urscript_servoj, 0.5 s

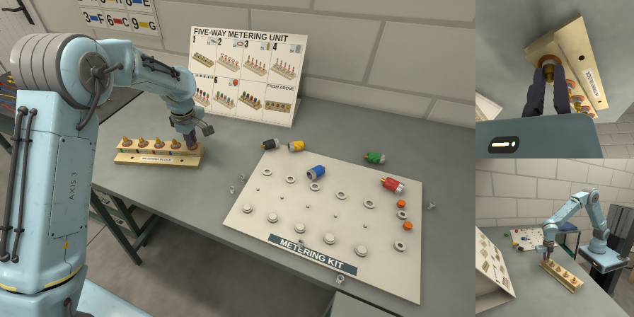R joints -14 38 -4 91 -13 60 -97, 607 104 65, 0 -1 -100, -100 0 0, 13. Torso joints 446. Base. Camera 118 -313 599, 63 33 -70, 42 -91 -5
servoj([-0.2361, 0.6719, -0.0701, 1.5835, -0.2317, 1.0444, -1.6984])
rq_move(209)
set_torso([0.446])
set_base([0.000, 0.000, 0.0000])

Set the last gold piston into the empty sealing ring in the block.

servoj([-0.2350, 0.6720, -0.0698, 1.5832, -0.2317, 1.0447, -1.6996])
rq_move(156)
